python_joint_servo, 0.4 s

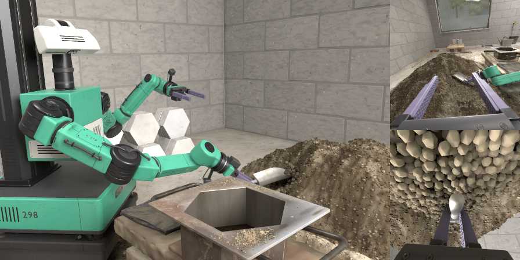R joints 58 4 -78 59 16 -41 68, 675 73 189, 74 29 -60, -24 96 17, 17. L joints -17 51 57 124 112 -66 152, 454 340 473, 77 -61 -17, -62 -79 0, 80. Torso joints 55. Camera 580 -1072 633, -9 97 -21, 100 9 -3
right.servo_j([1.009, 0.069, -1.368, 1.038, 0.276, -0.722, 1.186])
right.gripper.move(0.017)
left.servo_j([-0.289, 0.896, 0.994, 2.158, 1.954, -1.151, 2.653])
left.gripper.move(0.080)
torso.move(0.055)

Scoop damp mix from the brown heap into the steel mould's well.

right.servo_j([0.868, 0.107, -1.301, 1.043, -0.291, -0.570, 1.508])
right.gripper.move(0.000)
left.servo_j([-0.289, 0.895, 0.995, 2.159, 1.954, -1.152, 2.653])
